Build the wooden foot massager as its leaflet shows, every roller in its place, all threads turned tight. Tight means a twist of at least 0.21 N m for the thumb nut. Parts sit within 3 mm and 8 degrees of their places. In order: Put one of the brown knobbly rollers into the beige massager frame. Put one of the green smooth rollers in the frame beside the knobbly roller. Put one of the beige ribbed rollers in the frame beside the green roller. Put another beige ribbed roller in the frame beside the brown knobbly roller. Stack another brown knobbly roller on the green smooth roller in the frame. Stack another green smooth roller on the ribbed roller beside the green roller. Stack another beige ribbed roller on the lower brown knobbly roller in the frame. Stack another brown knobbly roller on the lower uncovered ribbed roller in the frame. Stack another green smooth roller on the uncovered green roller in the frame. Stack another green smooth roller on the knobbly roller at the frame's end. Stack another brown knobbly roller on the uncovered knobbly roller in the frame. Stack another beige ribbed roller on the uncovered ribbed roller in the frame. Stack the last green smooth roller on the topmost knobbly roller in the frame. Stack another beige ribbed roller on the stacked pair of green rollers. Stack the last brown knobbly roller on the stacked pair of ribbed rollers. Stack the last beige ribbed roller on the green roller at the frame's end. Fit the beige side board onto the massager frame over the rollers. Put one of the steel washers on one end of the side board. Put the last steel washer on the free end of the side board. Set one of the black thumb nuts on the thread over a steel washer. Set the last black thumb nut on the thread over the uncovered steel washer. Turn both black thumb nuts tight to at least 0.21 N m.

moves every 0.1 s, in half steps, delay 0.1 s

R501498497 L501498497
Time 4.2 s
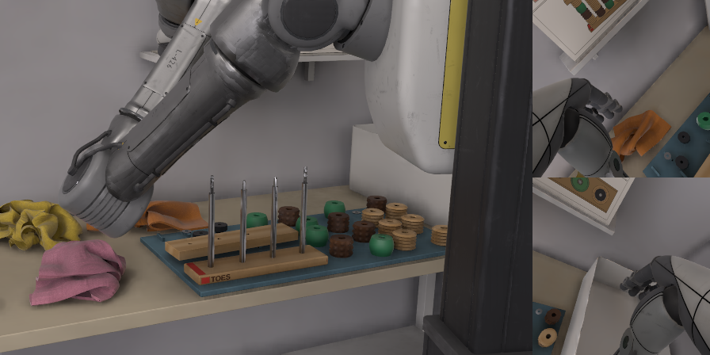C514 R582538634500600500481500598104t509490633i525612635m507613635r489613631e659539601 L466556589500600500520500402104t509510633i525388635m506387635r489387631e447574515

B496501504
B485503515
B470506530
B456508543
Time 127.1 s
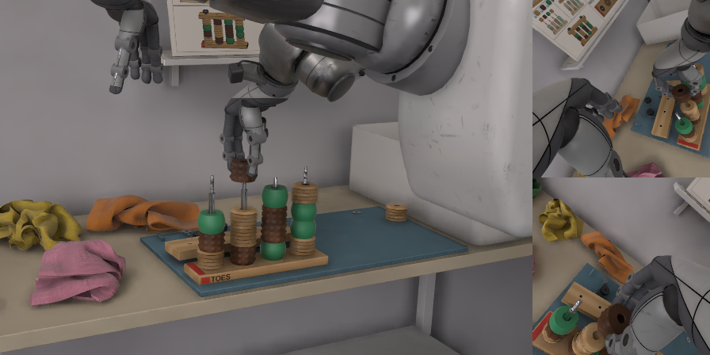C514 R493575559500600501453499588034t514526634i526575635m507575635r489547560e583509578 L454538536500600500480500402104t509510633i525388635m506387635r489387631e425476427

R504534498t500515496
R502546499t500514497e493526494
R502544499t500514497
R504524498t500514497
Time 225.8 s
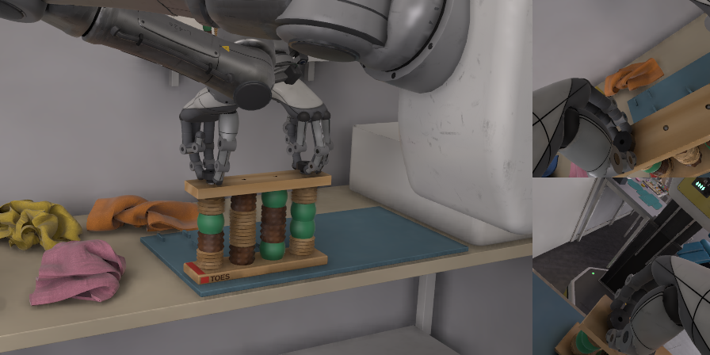C514 R517575572500600501553500415022t515531634i526569635m507570634r489543568e573486571 L480575552499600499549499413022t515469634i526430635m507431634r489457567e429498473

R506498500499616503500t501513497r500501497 L502498495501616497500t501487496r500499497
R506498500499600503500t501514496r500501497 L503498497501600497500t501487497r500499497
R506498500499580503500t501514496r500501497 L503498497501580497500t501488497i498509498r500499497
R504498498499570503500t500513496e557482511 L505498496499570498500t501488497r500499498e541398550
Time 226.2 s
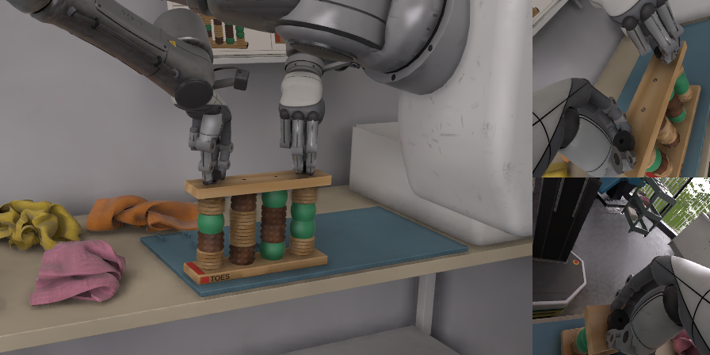C514 R517575572501600501476501403022t515531634i526569635m507569635r489544563e591483579 L480575552499600500471499404022t516468634i526430635m507430635r489456563e426489462

R504498498499560503500t500513497r500501498 L508500499499560498500t501488497
R504498500501540502500t500513497 L508500499499540498500t501487497i499508498r500498499
R504498500501524502500t500513497r500502499 L500494504503520501500t501486496m500505499e584402582
R504498500501518502500t500513496 L496490510503514503500t501485496i499506498m500504499e545458546
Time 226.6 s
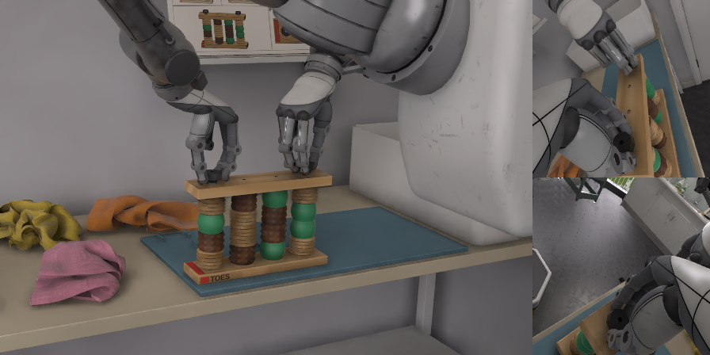C514 R517575572501600500439500420022t515531634i526569636m507569635r489545561e601479580 L481576552501600500435501424022t515470634i525432635m507431634r489454561e438465474

R503498497500516500500t500513496 L500496500501516502500t501485496e513498521
R500498496500516500500t500513496 L505500485498518501500t501487497e507506517
R503498497500518500500t500513497 L503500488497518499500t501487497e506506515
R504498498500518500500t500513496 L504498494497518499500t500488497i499509498m500506498e508506518
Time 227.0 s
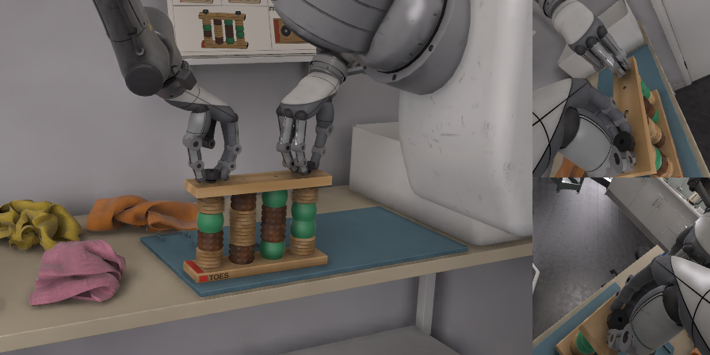C514 R518575572500600500430500429022t515531634i526569636m507569635r489547560e604477580 L480575553499600502427501432022t516468634i525430636m507430635r489453560e442461479

R504498498500516500500t500513497 L503498497498518501500t500488497
R504498498500516500500t500513497 L501498497500518500500t500488497e507506517
R504498498500518500500t500513497 L502498499500516500500t500487496
R504498498501518502500t500513497 L501498497500516500500t500487496e502514514
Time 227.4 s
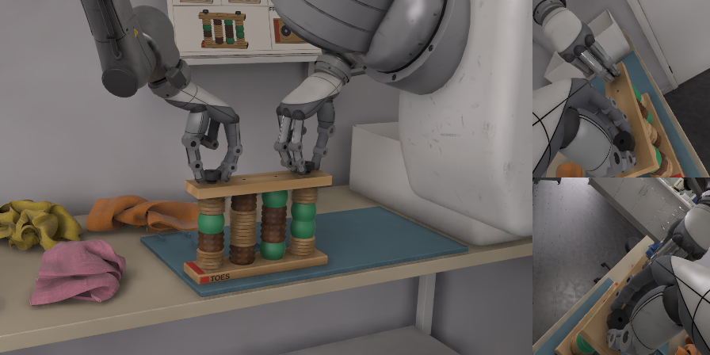C514 R518575572500600500422500438022t515531634i526570636m507570635r489547560e606476580 L480575552500600501418500442022t515468634i526430636m507430635r489453560e444461481

R503498497501518502500t500513497 L501498497500518500500t500487496
R503498497500526500500t499513496 L501498497500526500500t500488496
R503498497502560499500t499513496 L504498498500560500500t500488497e515526541
R502500495502594499500t499513496 L504498500500596500500t500488497e511556552
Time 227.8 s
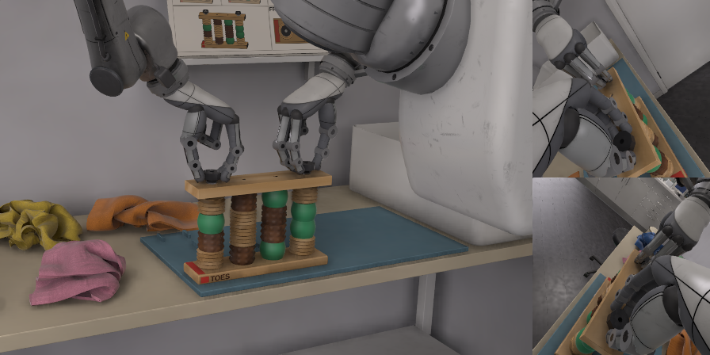C514 R518575572500600500413500451022t515531634i526570636m507570635r489547560e608474580 L480575552500600501411500454022t516468634i526430636m507430635r489453560e444463483

R502498495500614500500t499513497 L502498499498614501500t500486496e509578557
R500498496500618500500t499513496 L499498498498616501500t500485496i499506498m500504499e510592559
R500498496501616502500t499514496e446472480 L500498500498616501500t500485496e519592559
R500498496503616501500t499514496i499493498e455514497 L500498500498616501500t500486496i499507497
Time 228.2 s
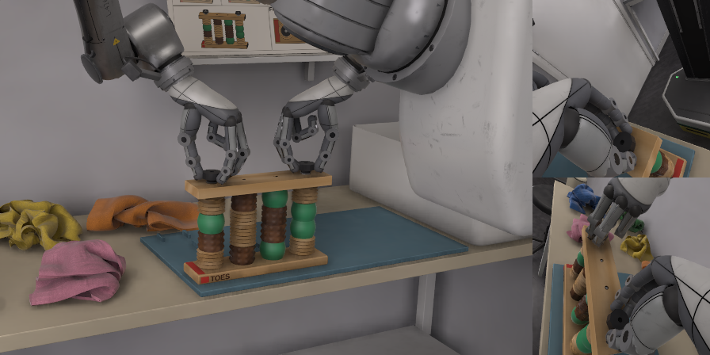C514 R517575572500600499403500522022t515531634i526569635m507569635r489547560e605464576 L480575552500600501404500527022t515469634i526431636m507431635r489453560e446475493

R502498495501616497500t499514496e453544507 L502498499498616501500t500487497m500505498
R504500494501618497500t499514496 L506498500498618501500t500487497
R504500494501616497500t499513496e402514474 L506498500501616502500t500487496
R501498493503606497500t499513496 L504498498501606502500t500486496
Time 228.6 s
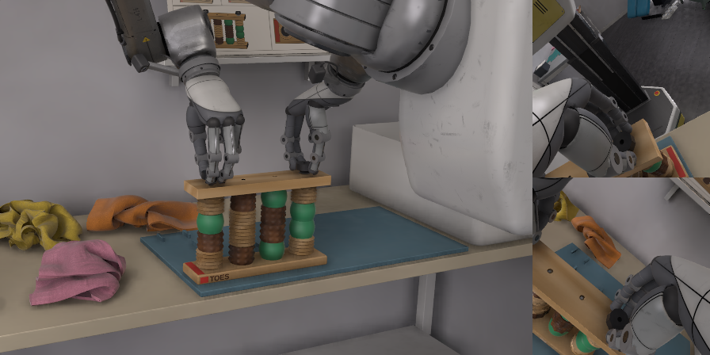C514 R517575572499600499451501587022t515531634i526570636m507569635r489547560e595468575 L480575552501600500455500589022t515469634i526431635m506431635r489453560e456482505

R501498493503566497500t499513497 L506498498498566501500t500487496
R502498495501526497500t499513497 L504496498498524501500t500487496
Rt499513497 Lt500487496
Rt499513496 L504498498t500487496
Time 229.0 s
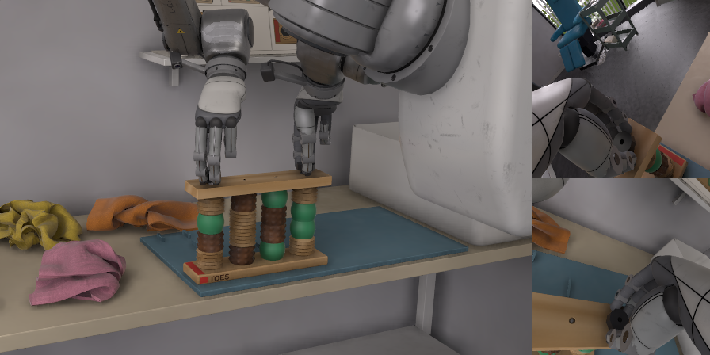C514 R517575571500600500499500600022t515531634i526570636m507570635r489547560e582469571 L480575552501600500503500600022t515468634i526431635m506431635r489453560e463480510

R503498497t499513496 Lt500487496
Rt499512496 Lt500488497
R503498497500494500500t499506499i499496499m500497499 L504496498500494500500t500494499i499503499m500502499
R502496499500484500500t500500501i500501500m500500501 L504496498501486502500t500501500i499500500m500501500
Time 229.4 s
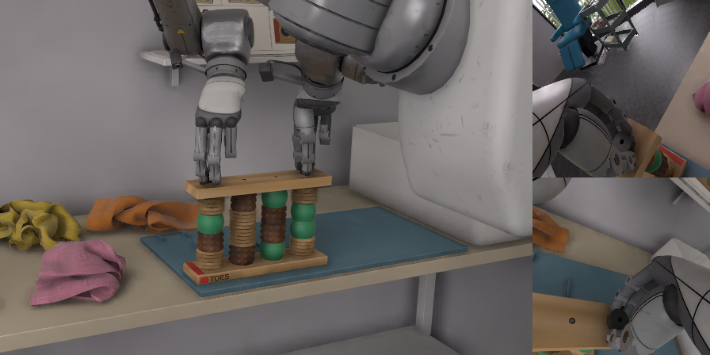C514 R517575571500600500499500600022t515531634i526570636m507570635r489547560e582468571 L480575552501600500503500600022t515468634i526431635m506431635r489453560e463480510

R502496499501456502500t500499500m500501500e537502517 L502496499501456502500i500499500m500499500
R504498498499420503500e570500527 L502496499500420500500
R504498498498394501500t500499499i500501500m500501499 L501496497500396500500t500500499m500499500
R502498499500386500500t500498500i500502500m500502500e600510531 L498498496502386499500t500501500i500499500m500499500
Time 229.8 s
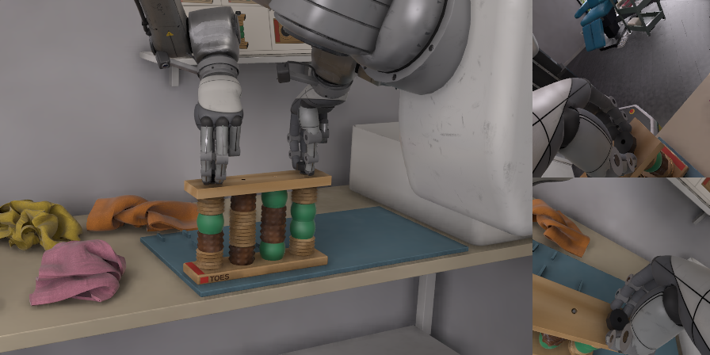C514 R517575571500600500468500595025t515530634i526571636m507571636r489547560e589468573 L480575553500600500472500596026t515471634i526429635m506429635r489453560e459482508

R502498499501384502500t499495500i500504500m500504500 L498498496502384499500t499504500i500496500m500497500
R504498498499384503500t499497500i500504500m500504500r500499501e574508516 L498498496501386497500m500497500
R504498500498386501500r500498505 L500498496501386497500t500502500i500498500m500497500r500501502
R503496501498386501500r500499506 L500498496502386499500r500502506
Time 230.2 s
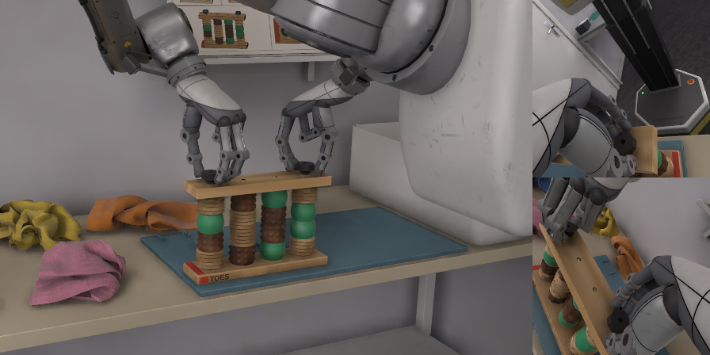C514 R517575571501600501409500542033t515526634i526575636m507575636r489547561e607469578 L480575552499600500411499546031t515474634i526426635m506426635r489453560e445482495

R503496501498386501500i499500500r500499506 L500498494502386499500i499500500r500503507
R503496501498386501500r500499505 L500496496504386498500i499499500r500502507e463472422
R501496502498386501500r500498504 L501496497504384498500r500501505
R500496500498386501500r500499503e437552505 L503498497502386499500
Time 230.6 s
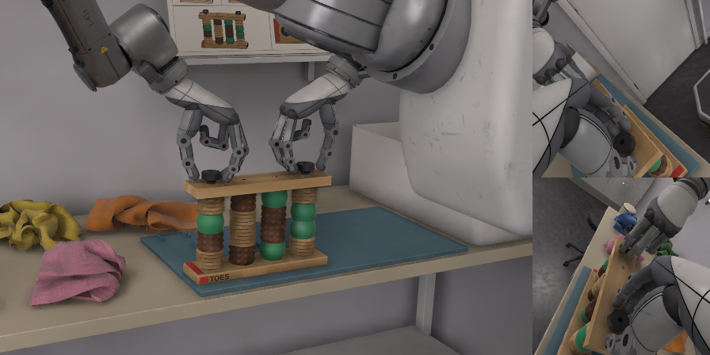C514 R517575572500600501407501462034t515526634i525576636m507576636r489544568e605468578 L480575552499600500406499466033t515474634i526425635m506425635r489456568e435477478

R500498500497384499500e442582512 L506498498502386499500
R504502505498386496500 L506496500503386501500r500500501
R504500505499386498500 L507494501503384501500e537452530
R502498499499386498500e404556478 L504496498503384501500e526486537
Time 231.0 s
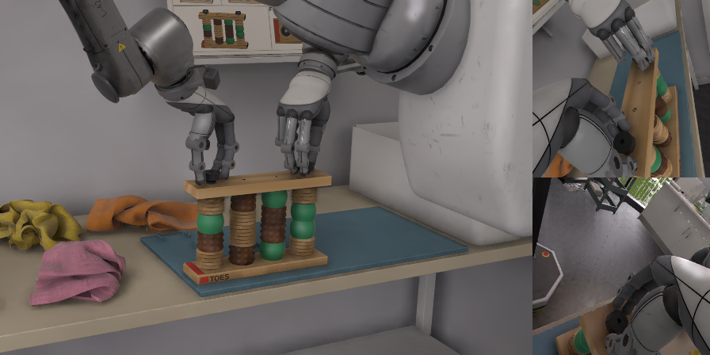C514 R517575572499600501464500407034t515526634i525576636m507576636r489543571e593479578 L480575552500600500460500408033t515474634i525424635m506425635r489457571e437466473

R498498496501386497500 L501500493501386502500e507528536
R497498497501386497500 L502500495499386503500e500562546
R497498497501386497500 L502500495497386503500e513558562
R499496498501386497500 L505500496497386503500
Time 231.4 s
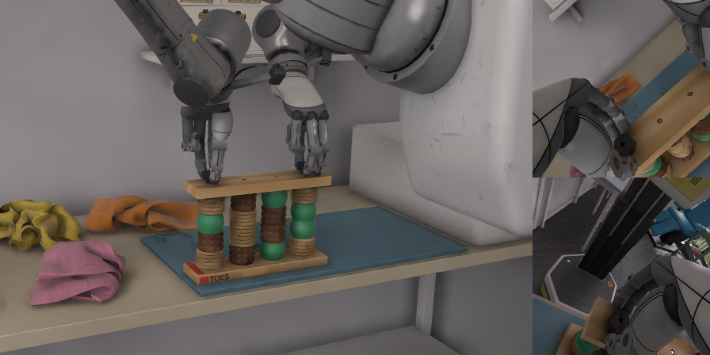C514 R517575572499600500543501410034t515526634i525576636m507576636r489543571e575486573 L480575553501600501540500408034t515474634i525424635m506425635r489457571e439469480

R502496499501414497500 L507498497498416505500
R504496498502458499500 L510496498500460504500
R501496497502488499500
hold
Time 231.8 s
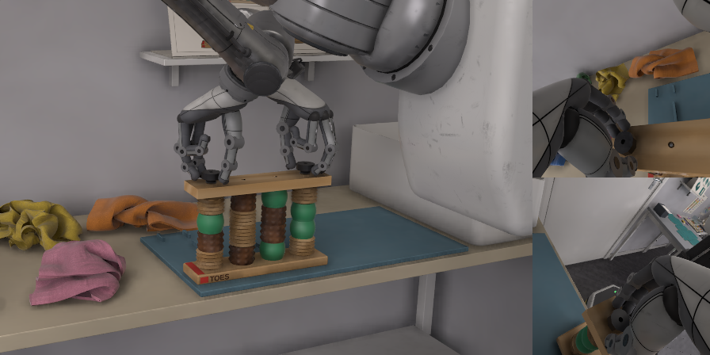C514 R517575572500600500586500449034t515526634i525576636m507576636r489543571e565484566 L480575552501600500584499446034t515474634i525424635m506425635r489457571e445473491

R501498497i500499500m500499500 Lt500501500
R504500498t500503501i500495500m500496500 L502500499t500497500i500503500m500504500
Rt501506501i500494500m500494500 L503500501t501494501i500507500m500505500
R504500498t501505500i500494500m500494500 Lt501491501i500504500m500505500
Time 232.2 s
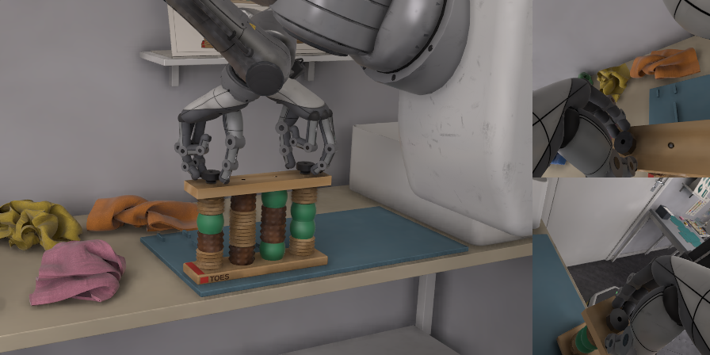C514 R517575572500600500587500450032t515526634i525574636m507575636r489543571e565484566 L480575552500600500584500446032t515474634i525425635m506426635r489457571e446473492

Rt501506500i500494500m500499500 Lt501496500i500505500m500505500
Rt500504499i500497499m500498499 Lt500499499i500501500m500501499
Rt501509498i499496498m500495498r500500498 L502500499t500494498i500503499m500504498r500500499
R504500498500530500500t501511497i499495498m499494498r500500497 L502500499500528500500t501488496i499505498m500506497r500500497e486500482
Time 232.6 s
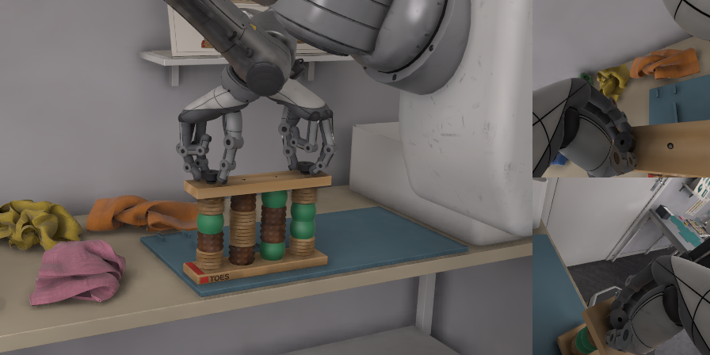C514 R517575572500600500587500450024t515531635i526570636m507572636r489543571e565485566 L480575552500600500584500446024t515470634i526430636m506429636r489457571e446473492

R504498498500574500500t501510497r500500497 L504498498500572500500t501485496i499506498m500507497
R504498498500604500500t501509498r500500497 L503498497500604500500t501486496m500507498r500500497e444502419
R506498498499614503500t501511497i499494499m500494498r500500497 L502498495500616500500t501486497r500500497
R506498498499618503500t501512496i499493498r500500497 L502498495502618499500t501486497r500500497e447516410
